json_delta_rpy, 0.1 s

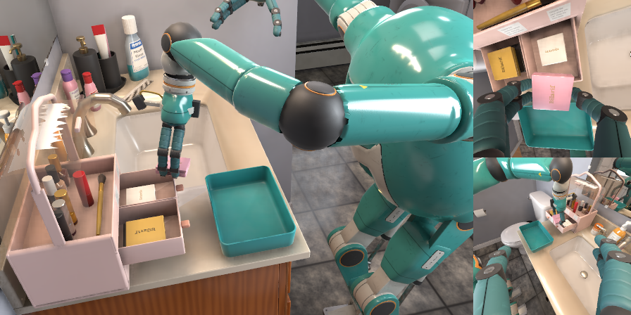R 371 -160 313, 49 73 -49, 85 -51 9, 126, tips 0 -75 146, 12 74 147, -12 74 147. L 582 85 140, 22 17 -96, -23 -95 -22, 56, tips 0 36 145, 12 -36 146, -12 -36 146. Camera 573 783 642, -14 -80 -59, -98 20 -5

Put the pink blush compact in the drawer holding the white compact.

{"left": {"position": {"x": 13.1, "y": 0.9, "z": -0.9}, "rotation": {"roll": 0.2, "pitch": 0.3, "yaw": 4.2}, "grip": 0.32}}
